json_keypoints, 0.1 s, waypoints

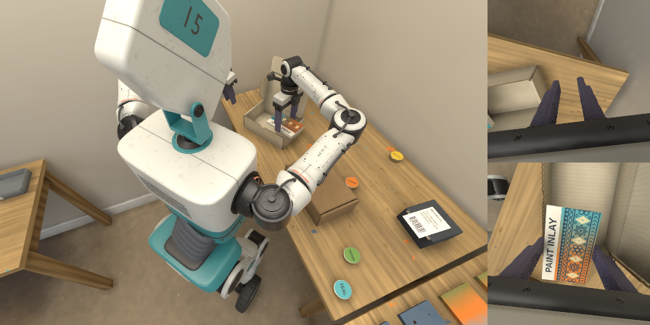R 516 -52 110, -1 -1 -100, 98 -22 -1, 88. L 509 236 132, 20 -4 -98, 19 98 0, 32. Base. Camera -163 -337 794, 47 37 -80, 56 -83 -6
{"right": {"points": [517.1, -51.1, 230.4, 463.4, -40.0, 110.8, 568.9, -63.8, 110.1]}, "left": {"points": [484.4, 240.0, 249.0, 513.7, 261.5, 131.6, 503.8, 210.1, 131.4]}, "base": [0.0, 0.0, 0.000]}

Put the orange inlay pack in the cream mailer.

{"right": {"points": [537.3, -9.3, 180.0, 485.7, 1.7, 59.9, 589.2, -19.8, 60.0]}, "left": {"points": [484.5, 239.9, 248.6, 513.7, 260.9, 131.2, 503.7, 209.6, 131.1]}, "base": [0.2, -0.3, -0.001]}
